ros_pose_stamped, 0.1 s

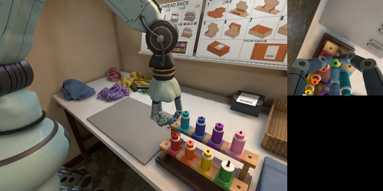R 280 -393 944, 1 1 -100, 100 0 1, 15, tips 0 -14 146, 14 8 146, -14 8 146. Base. Camera -17 -615 1228, 62 64 -46, 69 -72 -8
pose: {position: {x: 0.2799, y: -0.3930, z: 0.9437}, orientation: {x: 0.706, y: 0.708, z: 0.004, w: 0.000}}
gripper: {position: 0.0147}
thumb: {thumb_x: 0.0000, thumb_y: -0.0144, thumb_z: 0.1459}
index: {index_x: 0.0138, index_y: 0.0078, index_z: 0.1459}
middle: {middle_x: -0.0139, middle_y: 0.0076, middle_z: 0.1459}
base: {forward: 0.0000, left: 0.0000, turn_left: 0.000}

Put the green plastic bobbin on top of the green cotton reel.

pose: {position: {x: 0.2735, y: -0.4463, z: 0.9498}, orientation: {x: 0.706, y: 0.708, z: 0.002, w: 0.004}}
gripper: {position: 0.0001}
thumb: {thumb_x: 0.0000, thumb_y: -0.0067, thumb_z: 0.1420}
index: {index_x: 0.0038, index_y: 0.0027, index_z: 0.1410}
middle: {middle_x: -0.0040, middle_y: 0.0016, middle_z: 0.1402}
base: {forward: -0.0001, left: -0.0001, turn_left: 0.000}
